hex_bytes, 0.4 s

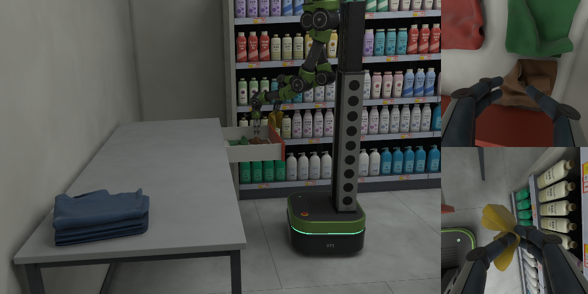R 384 619 2829, -23 90 36, -1 -37 93, 0, tips 0 -5 144, 12 8 146, -12 8 146. L 211 693 2548, -3 99 -14, -5 14 99, 37, tips 0 27 145, 12 -26 147, -12 -26 146. Base. Camera 1452, -1 30 95, 100 4 0

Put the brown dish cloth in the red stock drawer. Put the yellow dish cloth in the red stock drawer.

800800800800800800FFF8008008008008008008008008007FA8278EE6F97F87FAB4C800800800800800800800800800800800800
